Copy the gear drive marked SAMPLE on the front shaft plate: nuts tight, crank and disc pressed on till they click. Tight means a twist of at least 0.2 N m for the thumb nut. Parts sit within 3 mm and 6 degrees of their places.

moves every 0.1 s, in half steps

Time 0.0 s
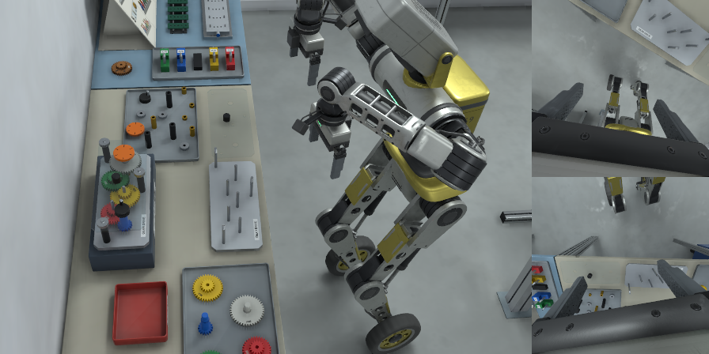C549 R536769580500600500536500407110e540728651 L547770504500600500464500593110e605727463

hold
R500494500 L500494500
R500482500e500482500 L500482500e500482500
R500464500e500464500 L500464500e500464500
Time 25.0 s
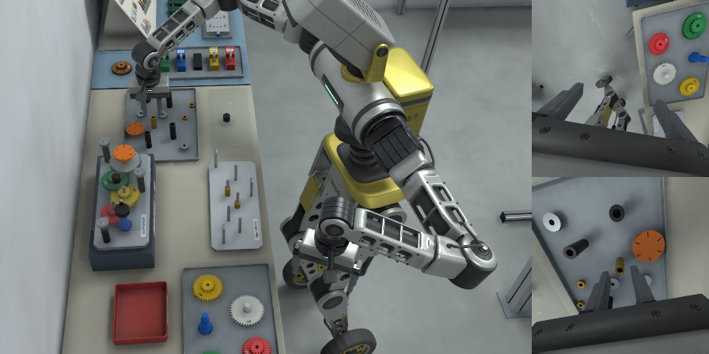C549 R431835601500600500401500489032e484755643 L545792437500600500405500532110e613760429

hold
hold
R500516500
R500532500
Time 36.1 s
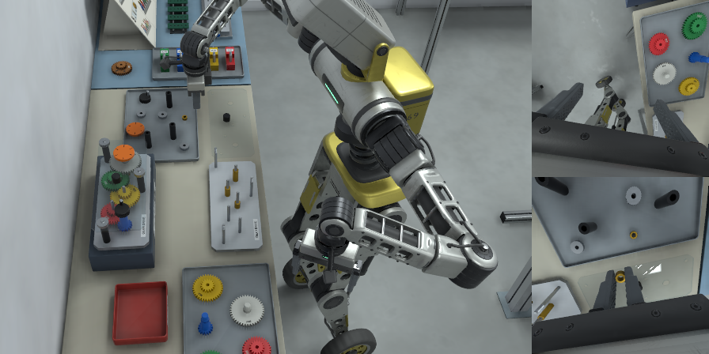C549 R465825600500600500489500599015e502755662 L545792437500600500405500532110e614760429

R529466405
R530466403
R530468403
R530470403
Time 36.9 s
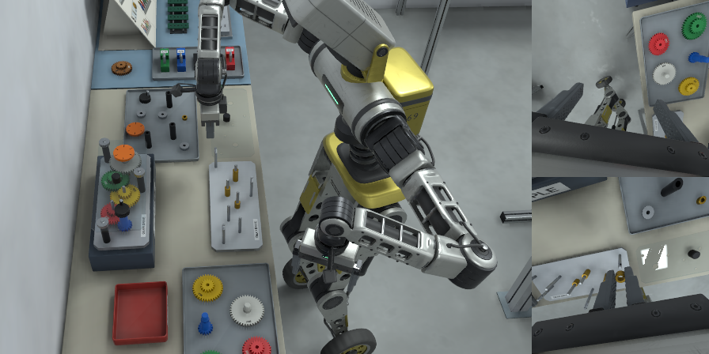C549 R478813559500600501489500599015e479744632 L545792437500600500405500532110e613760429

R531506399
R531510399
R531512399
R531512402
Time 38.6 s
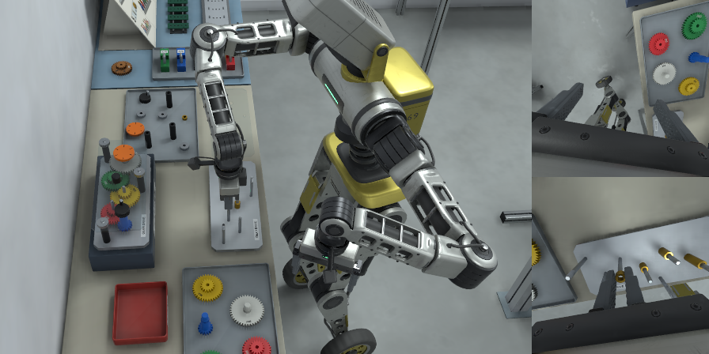C549 R491829514500600500489500599015e475752581 L545792437500600500405500532110e613760429

R500520500
R500524500
R499536502
R499546502
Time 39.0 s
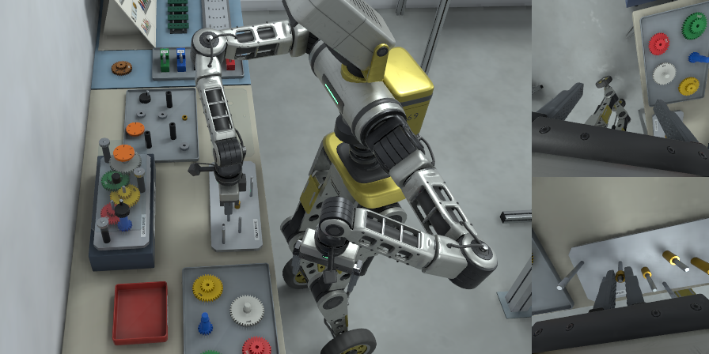C549 R491835514501600500489500599015e475755580 L545792436500600500405500532110e613760429

R500552500
R502552501
R500540500
R499526502
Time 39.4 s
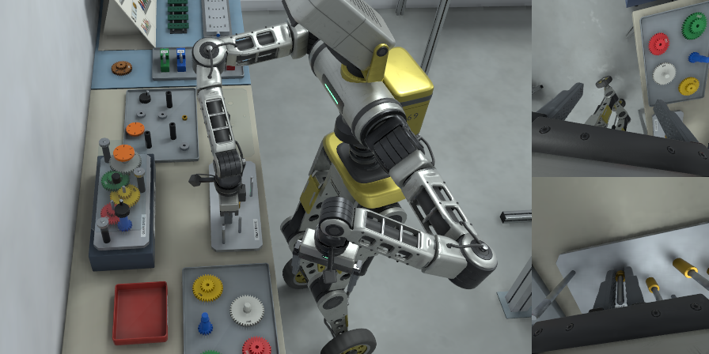C549 R491845514500600500489500599015e476761578 L545792436500600500405500532110e613760429

R499514502
hold
hold
R500500500500500500513
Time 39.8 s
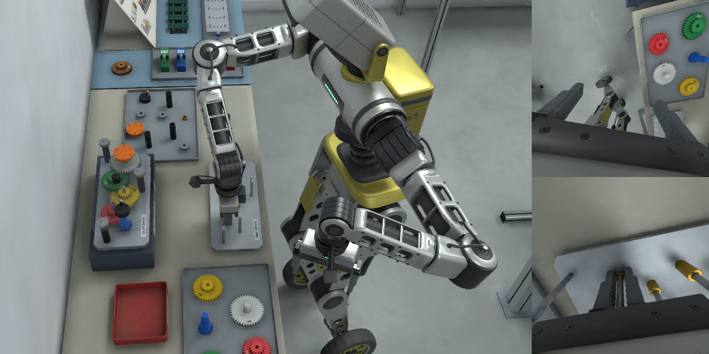C549 R491846514500600500489500599015e476762578 L545792436500600500405500532110e613760429

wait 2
R500500500
R500498500
R500484500
R500464500
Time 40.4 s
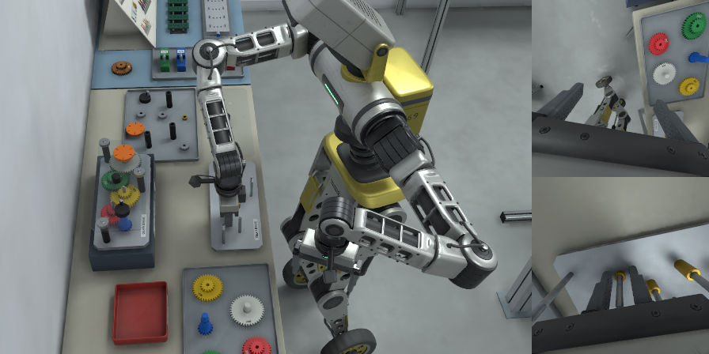C549 R491845514500600500489500599028e476762579 L545792437500600500405500532110e613760429

R498440503
R493424507
R477424521
R461438539
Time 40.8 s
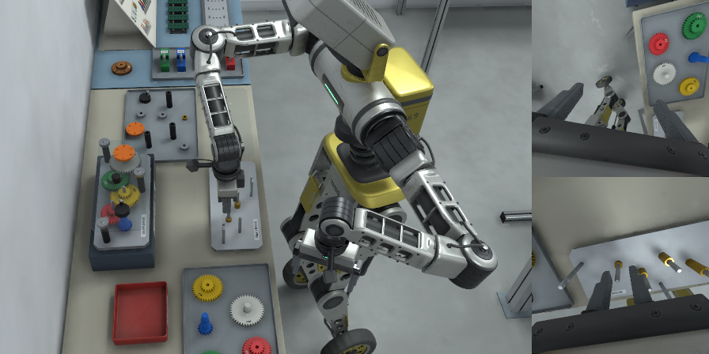C549 R489830516500600500489500599028e474754583 L545792436500600500405500532110e613760429

R445468560
R434492574500498500500e490484576
R431506584e493494583
R434506586502498501500
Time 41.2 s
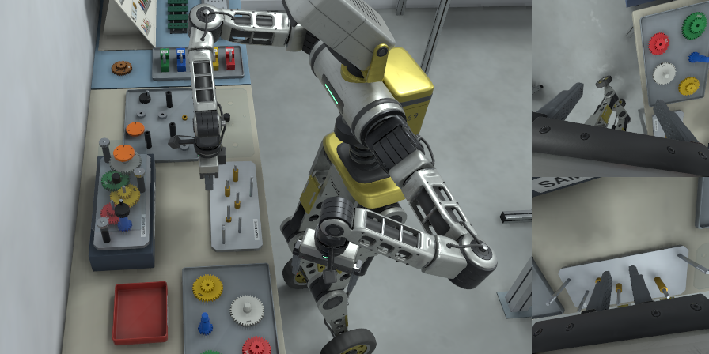C549 R476826531500600499488501599028e472750600 L545792436500600500405500532110e613760429

R441508590502498501500
R447506592500498500500
R450506594500498500500
R454506596
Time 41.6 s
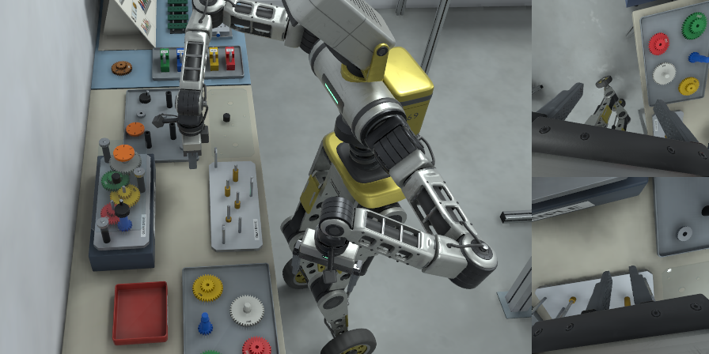C549 R466828548500600499487501599028e474751619 L545792436500600500405500532110e613760429

R459506599502498501500
R464506602e529498577
R470506604500498500500
R475508603500498500500
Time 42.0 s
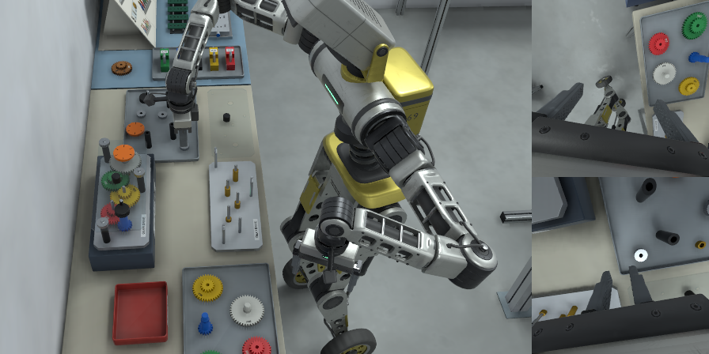C549 R457829569500600500485500599028e480751637 L545792437500600500405500532110e613760429

R482514604501498498500
R484522604501498498500
R490530602
R496538597502498501500
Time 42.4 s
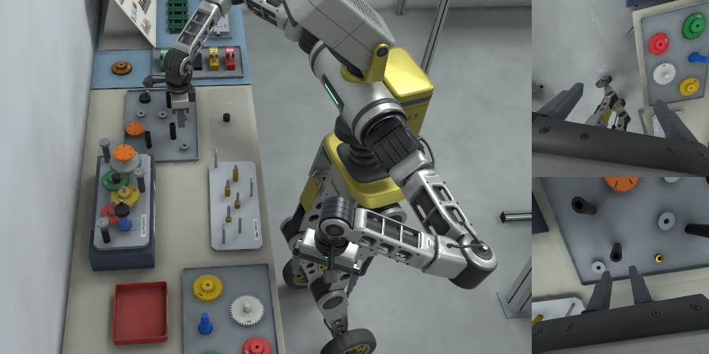C549 R453834594500600500484500599028e490755652 L545792437500600500405500532110e613760429

R501542585
R500540571
R500534549500498500500
R501526532
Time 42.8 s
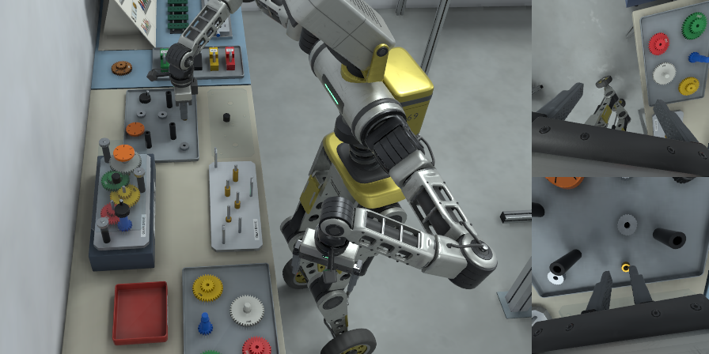C549 R454842610500600500482500598028e497758659 L545792437500600500405500532110e613760429

R500514514
hold
hold
hold
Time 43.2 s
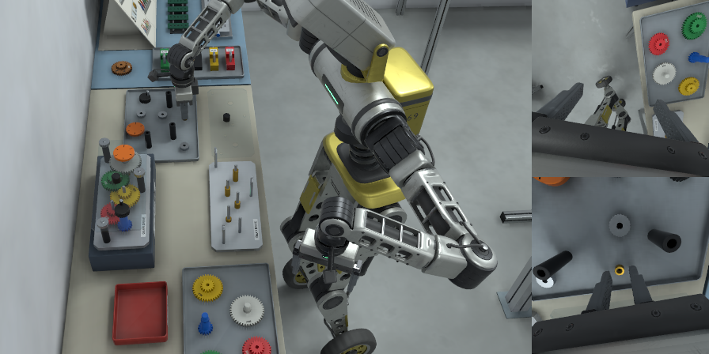C549 R454844612500600500482500598028e498758659 L545792437500600500405500532110e613760429

R501512498500500500504
R501522498
R501524498e490498494
R501518498
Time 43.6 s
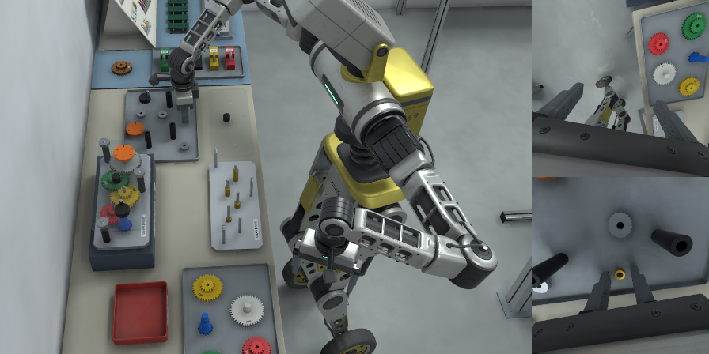C549 R454847611500600500482500598032e497758658 L545792437500600500405500532110e613760429

hold
hold
hold
R500500500500500500468
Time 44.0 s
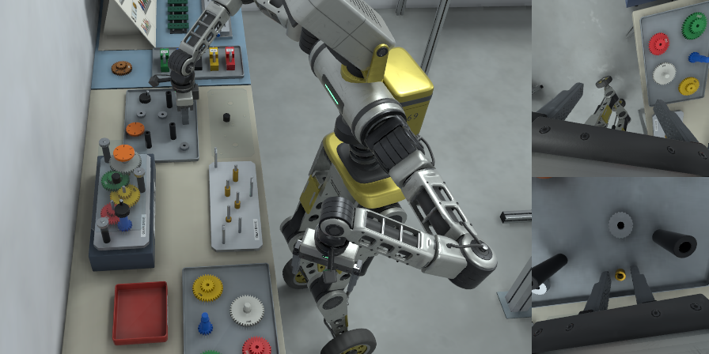C549 R454848611500600500482500598031e496758658 L545792437500600500405500532110e613760429

hold
hold
hold
R502492497
R505476489
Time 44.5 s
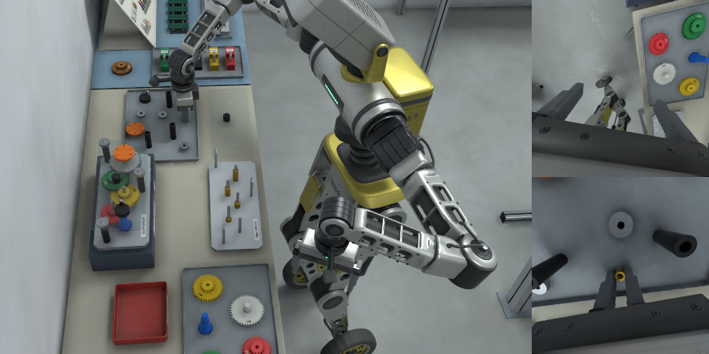C549 R454848611500600500482500598015e496758658 L545792437500600500405500532110e613760429

R511462471
R521452447
R533450426
R538452413
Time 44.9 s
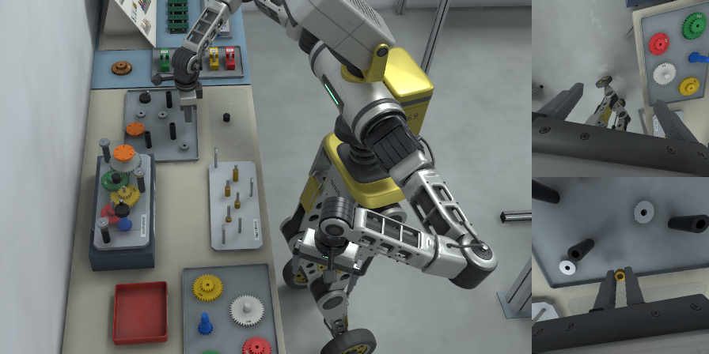C549 R457840603500600500482500598015e495756657 L545792437500600500405500532110e613760429

R540456407e462480459
R541456405e459476453
R542456403e457476444
R542458403500498500500e457478437
